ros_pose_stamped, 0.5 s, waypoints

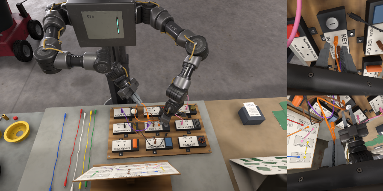R 530 181 297, 34 53 -78, -84 54 1, 2. L 542 314 111, -10 -22 -97, 91 -41 1, 24. Base. Camera 1060 174 1032, -61 3 -79, 5 100 0
right_pose: {position: {x: 0.5298, y: 0.1807, z: 0.2975}, orientation: {x: -0.451, y: 0.827, z: 0.163, w: 0.293}}
right_gripper: {position: 0.0024}
left_pose: {position: {x: 0.5422, y: 0.3141, z: 0.1107}, orientation: {x: 0.835, y: 0.537, z: -0.101, w: 0.068}}
left_gripper: {position: 0.0236}
base: {forward: 0.0000, left: 0.0000, turn_left: 0.000}

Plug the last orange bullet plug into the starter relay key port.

right_pose: {position: {x: 0.5039, y: 0.2195, z: 0.3209}, orientation: {x: -0.513, y: 0.764, z: 0.225, w: 0.319}}
right_gripper: {position: 0.0003}
left_pose: {position: {x: 0.5270, y: 0.3583, z: 0.2413}, orientation: {x: 0.834, y: 0.537, z: -0.108, w: 0.073}}
left_gripper: {position: 0.0636}
